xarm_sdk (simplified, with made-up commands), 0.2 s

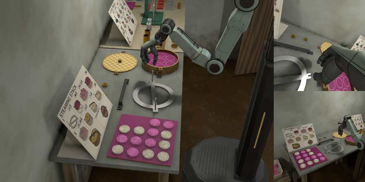R 558 -18 160, -12 7 -99, 95 -28 -14, 36, tips 19 28 148, 27 83 150, 5 84 150, -16 84 145. Base. Camera 176 1644 1214, 22 -77 -60, -96 -27 0
arm.set_servo_cartesian([558.0, -18.1, 160.1, -171.9, -2.0, 73.0])
arm.set_gripper_position(266)
arm.move_thumb(19.4, 28.5, 148.4)
arm.move_index(27.1, 83.3, 149.9)
arm.move_middle(5.1, 84.0, 149.7)
arm.move_ring(-16.0, 84.1, 145.4)
base.move(0.0, 0.0, 0.0)

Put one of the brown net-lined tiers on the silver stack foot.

arm.set_servo_cartesian([571.2, -69.6, 150.1, -170.7, -1.3, 70.0])
arm.set_gripper_position(269)
arm.move_thumb(19.6, 28.1, 148.5)
arm.move_index(27.0, 83.5, 149.9)
arm.move_middle(5.4, 84.4, 149.7)
arm.move_ring(-16.1, 84.0, 145.5)
